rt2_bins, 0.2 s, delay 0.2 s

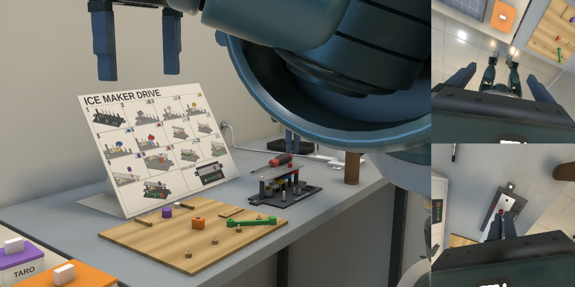R 403 -600 959, 0 0 -100, -87 -49 0, 8. L 346 65 1200, 0 0 -100, 0 -100 0, 110. Base. Camera -16 507 1226, 50 -84 -21, -86 -51 -1

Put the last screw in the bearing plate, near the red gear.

0 128 125 120 127 128 134 255 128 128 128 128 128 128 0 128 128 128
